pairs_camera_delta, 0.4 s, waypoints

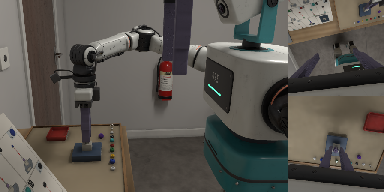R -184 128 845, -3 96 30, -12 -30 95, 27. L 56 -68 507, -2 96 30, -5 -30 95, 128. Base. Camera 453, 2 -96 -29

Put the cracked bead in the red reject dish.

R: position x=+0 y=-2 z=-1 rotation rx=-0.1 ry=+0.0 rz=+0.0 grip=-11 | base forward=+0 left=+0 turn_left=+0.0
